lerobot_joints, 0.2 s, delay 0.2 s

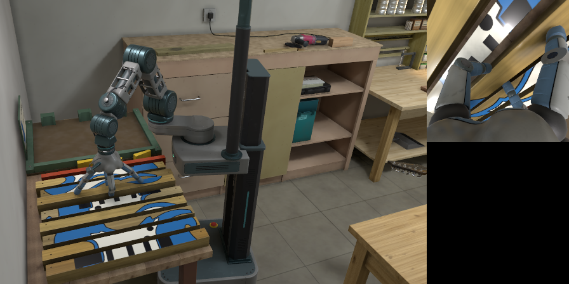R joints 7 -65 25 108 0 47 134, 427 296 880, 0 0 -100, 23 -97 0, 38, tips 0 -30 156, 115 0 145, 0 28 156, -115 0 145. Torso joints 578. Base. Camera 286 1529 1770, -17 -86 -49, -99 16 6
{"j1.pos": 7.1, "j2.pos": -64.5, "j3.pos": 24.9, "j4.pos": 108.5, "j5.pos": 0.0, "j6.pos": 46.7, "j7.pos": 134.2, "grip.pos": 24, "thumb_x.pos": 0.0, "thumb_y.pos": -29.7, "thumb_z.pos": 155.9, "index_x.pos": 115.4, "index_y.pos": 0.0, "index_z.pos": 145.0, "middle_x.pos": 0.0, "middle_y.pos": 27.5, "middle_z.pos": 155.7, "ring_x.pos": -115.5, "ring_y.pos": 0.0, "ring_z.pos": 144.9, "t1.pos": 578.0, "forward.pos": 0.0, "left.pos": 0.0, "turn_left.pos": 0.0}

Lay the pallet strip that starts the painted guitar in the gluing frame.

{"j1.pos": 8.8, "j2.pos": -62.8, "j3.pos": 16.9, "j4.pos": 107.6, "j5.pos": 0.0, "j6.pos": 55.5, "j7.pos": 130.7, "grip.pos": 15, "thumb_x.pos": 0.0, "thumb_y.pos": -7.7, "thumb_z.pos": 145.0, "index_x.pos": 108.1, "index_y.pos": 0.0, "index_z.pos": 150.2, "middle_x.pos": 0.0, "middle_y.pos": -7.1, "middle_z.pos": 135.5, "ring_x.pos": -108.2, "ring_y.pos": 0.0, "ring_z.pos": 150.1, "t1.pos": 578.6, "forward.pos": 0.1, "left.pos": 0.0, "turn_left.pos": 0.0}
